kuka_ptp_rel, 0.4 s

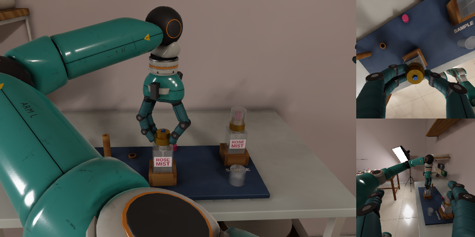R joints 79 38 13 106 117 -86 66, 456 -84 322, -14 99 -7, 99 14 2, 126, tips 0 -75 146, 12 74 147, -12 74 147. L joints 114 86 -63 103 -76 101 -62, 505 301 127, 0 1 -100, -31 -95 -1, 30, tips 0 24 145, 12 -23 146, -12 -23 146. Torso joints 332. Base. Camera -45 196 430, 90 12 -42, 14 -99 2

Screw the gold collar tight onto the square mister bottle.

L: PTP_REL {A1 -2.67, A2 -0.42, A3 3.52, A4 -0.02, A5 -0.62, A6 1.23, A7 -38.23}
L: GRIP(15.2)
